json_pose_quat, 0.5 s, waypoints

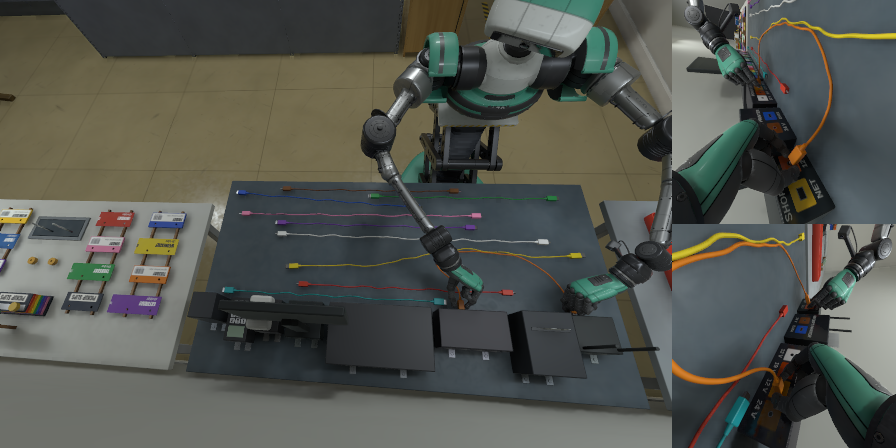R 740 -129 49, 72 -6 -69, 4 100 -4, 10, tips 15 29 124, 16 65 125, 7 45 63, -10 43 56, -22 42 50. L 748 170 49, 67 0 -75, 4 100 4, 7, tips 22 -31 124, 19 -61 124, 7 -45 63, -10 -43 56, -22 -42 51. Base. Camera 905 -398 939, -41 -11 -91, -7 99 -8
{"right": {"position": [0.740, -0.129, 0.049], "rotation": [0.390, 0.010, 0.920, -0.026], "gripper": 0.010, "thumb": [0.015, 0.029, 0.124], "index": [0.016, 0.065, 0.125], "middle": [0.007, 0.045, 0.063], "ring": [-0.010, 0.043, 0.056], "little": [-0.022, 0.042, 0.050]}, "left": {"position": [0.748, 0.170, 0.049], "rotation": [0.357, 0.027, 0.934, 0.010], "gripper": 0.007, "thumb": [0.022, -0.031, 0.124], "index": [0.019, -0.061, 0.124], "middle": [0.007, -0.045, 0.063], "ring": [-0.010, -0.043, 0.056], "little": [-0.022, -0.042, 0.051]}, "base": [0.000, 0.000, 0.000]}

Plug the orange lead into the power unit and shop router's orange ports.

{"right": {"position": [0.732, -0.129, 0.057], "rotation": [0.389, 0.010, 0.921, -0.026], "gripper": 0.011, "index": [0.015, 0.065, 0.126], "middle": [0.006, 0.044, 0.070], "ring": [-0.010, 0.041, 0.063], "little": [-0.021, 0.039, 0.058]}, "left": {"position": [0.741, 0.170, 0.058], "rotation": [0.359, 0.025, 0.933, 0.011], "gripper": 0.012, "thumb": [0.019, -0.029, 0.124], "index": [0.016, -0.068, 0.126], "ring": [-0.011, -0.043, 0.056], "little": [-0.021, -0.041, 0.052]}, "base": [-0.001, 0.000, 0.000]}
